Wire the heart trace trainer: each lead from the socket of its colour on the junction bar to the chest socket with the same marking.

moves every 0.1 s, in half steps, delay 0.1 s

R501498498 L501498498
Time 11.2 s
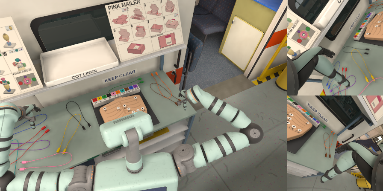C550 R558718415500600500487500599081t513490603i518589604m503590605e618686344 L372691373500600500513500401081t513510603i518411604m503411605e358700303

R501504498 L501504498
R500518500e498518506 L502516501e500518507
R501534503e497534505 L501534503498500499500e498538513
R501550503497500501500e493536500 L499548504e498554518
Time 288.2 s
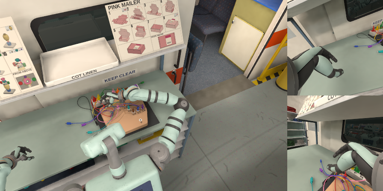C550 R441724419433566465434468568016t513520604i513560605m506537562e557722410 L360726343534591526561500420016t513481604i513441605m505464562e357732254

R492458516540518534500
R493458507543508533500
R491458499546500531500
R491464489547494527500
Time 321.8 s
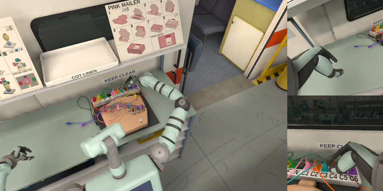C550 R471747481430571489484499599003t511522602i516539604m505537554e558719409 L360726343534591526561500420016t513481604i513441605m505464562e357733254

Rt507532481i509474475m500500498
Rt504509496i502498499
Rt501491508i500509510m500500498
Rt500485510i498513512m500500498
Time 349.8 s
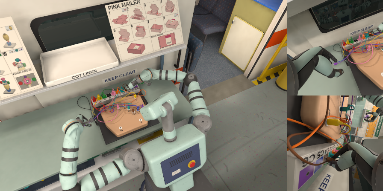C550 R471757483442567546437498423000t513530603i513548605m505537552e580723463 L424726388534591526560500420016t513481604i513441605m505464562e421732299

R501496498500500500500t501510497i502489496
Rt499500500i500501500
R501494498t500499500i500502500
R502480497t500499500i500502500
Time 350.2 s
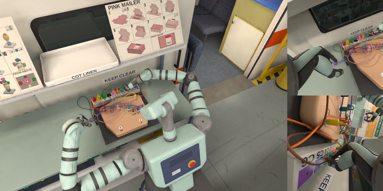C550 R471757483442567546437498423002t514528604i513549606m505538552e580723463 L424727388534591526560500420016t513481604i513441605m505464562e421732299

R501468496t500498499i500501499
R503474495501500498500t499495500i499505500m500500501
Rm500500502
R503496499t499497501m500500505
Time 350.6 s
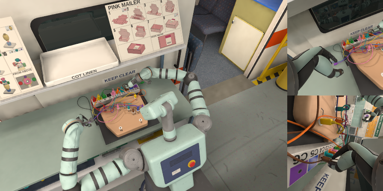C550 R471753483442567546437499423006t513526603i513552605m505538553e580720462 L424726388534591526560500420016t513481604i513441605m505464562e421733299

Ri500501500m500498505
Rt500502501i501496500m500499508
Rt500505501i501493500
Rt500505500
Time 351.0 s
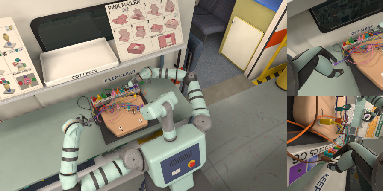C550 R471753483442567546437499423010t513523604i513555606m505536558e580720462 L424726388534591526560500420016t513481604i513441605m505464562e421732299

Rt500505500i500493500
Rt500506500i501493500
Rt500505500i501493499
Rt500505500
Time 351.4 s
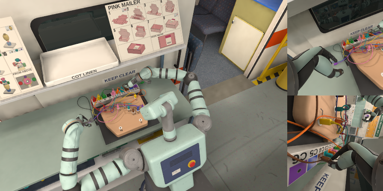C550 R471753483442567546437499423001t513529605i513547606m505536562e580720462 L424726388534591526560500420016t513481604i513441605m505464562e421732299

Rt500502499
Rt501511496i502488496m500500499
Rt502519492i504480491m500500497
Rt503524489i505475487
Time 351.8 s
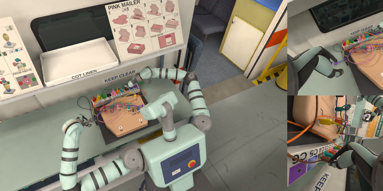C550 R471753483442567546437499423000t513531605i514545606m505536562e580720462 L424726388534591526560500420016t513481604i513441605m505464562e421732299

Rt502519492i504480490m500500497
Rt502512496i502489495m500500497
Rt502506498i501494498
Rt503504499i501496499m500500497
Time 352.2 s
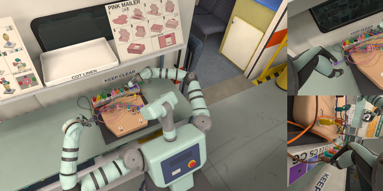C550 R471753483442567546437499423000t510535603i515539604m505536559e580720462 L424726388534591526560500420016t513481604i513441605m505464562e421732299

R501498498
R499498497t503506498i501493497m500501498
R498500499m500501500
R500502500t503508498i501493497
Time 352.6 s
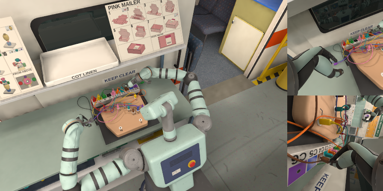C550 R471753483442567546437499423000t511533604i515540604m505537555e579720462 L424726388534591526560500420016t513481604i513441605m505464562e421732299

R503504502
R503506502t503509498
R505510503m500499501
R505514503
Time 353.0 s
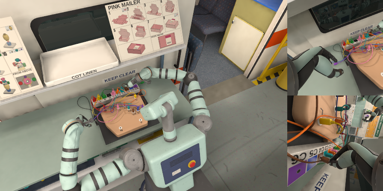C550 R470753483442567547437499423000t511532604i515539604m505537556e579720462 L424726388534591526560500420016t513481604i513441605m505464562e421732299

R504518505t503510498
R504520505m500500501
R503522507i501493497
R504522508t503510497m500500501
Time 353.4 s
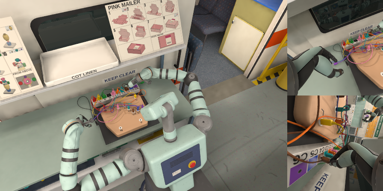C550 R471753483441566547437499423000t511533605i515539604m505537557e580721463 L424726387534591526560500420016t513481604i513441605m505464562e421732299

R503522509
hold
R497520505
Rt503510497i502489496
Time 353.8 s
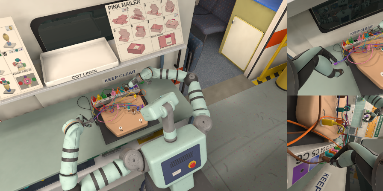C550 R471754483441566546437498422000t511534605i514542605m505537558e580722463 L424726387534591526560500420016t513481604i513441605m505464562e421732299

R499518504
R502518504t503509497i502490496
hold
hold
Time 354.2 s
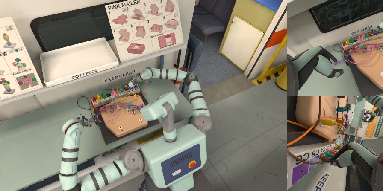C550 R471754483441566547437498423000t510535605i514541605m505537558e580722463 L424726388534591526560500420016t513481604i513441605m505464562e421732299

hold
hold
R501518506
R502520504
R503520502
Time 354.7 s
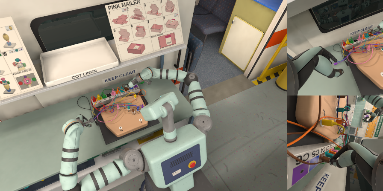C550 R471754483441566547437499423000t511534605i515541605m505537558e580722463 L424726387534591526560500420016t513481604i513441605m505464562e421732299

R503520502
R503522502
hold
hold
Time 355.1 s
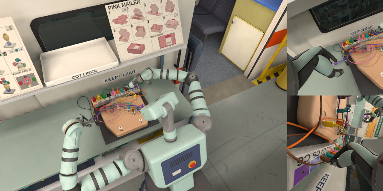C550 R472754482441566547437498423000t511534605i515541605m505537558e581721463 L424726387534591526560500420016t513481604i513441605m505464562e421732299

R499522504
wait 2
R499508504t503507498i501493497m500500501 L491508510498502511500
R499498504t502498500i499503500m500500502 L480520523495506521500
R499494504t502488500i498514501m500500504 L467532535494510534500
R503492502t501485500i498517500 L452540542491512545500
